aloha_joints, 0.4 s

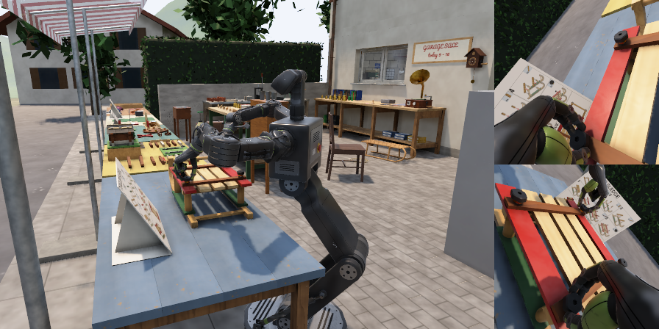R joints 110 41 -105 113 108 -46 -11, 412 -40 181, 1 -1 -100, 22 98 0, 24, tips 14 27 124, 24 67 125, 7 66 125, -9 41 57, -21 41 52. L joints 129 81 -121 135 68 -74 64, 399 305 181, -1 -1 -100, -99 -13 1, 23, tips 16 -27 124, 26 -64 125, 5 -66 125, -10 -41 57, -22 -41 52. Torso joints 411. Base. Camera -390 1444 592, 40 -88 -25, -91 -41 0
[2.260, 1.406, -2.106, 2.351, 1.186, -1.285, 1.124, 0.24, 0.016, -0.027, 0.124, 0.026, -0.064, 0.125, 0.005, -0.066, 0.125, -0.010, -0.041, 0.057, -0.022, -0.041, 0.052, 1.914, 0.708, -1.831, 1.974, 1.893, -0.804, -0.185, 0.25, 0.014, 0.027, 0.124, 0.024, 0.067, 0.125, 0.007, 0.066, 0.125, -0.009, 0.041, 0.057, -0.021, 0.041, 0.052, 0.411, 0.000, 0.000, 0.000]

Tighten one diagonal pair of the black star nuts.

[2.225, 1.518, -2.069, 2.201, 1.546, -1.042, 0.257, 0.08, 0.017, -0.059, 0.111, 0.022, -0.047, 0.119, 0.005, -0.047, 0.117, -0.010, -0.042, 0.056, -0.022, -0.042, 0.051, 2.052, 0.666, -1.944, 2.168, 1.347, -0.834, 0.869, 0.09, 0.020, 0.062, 0.109, 0.021, 0.049, 0.119, 0.006, 0.049, 0.118, -0.010, 0.044, 0.056, -0.021, 0.042, 0.051, 0.412, 0.000, 0.000, 0.000]
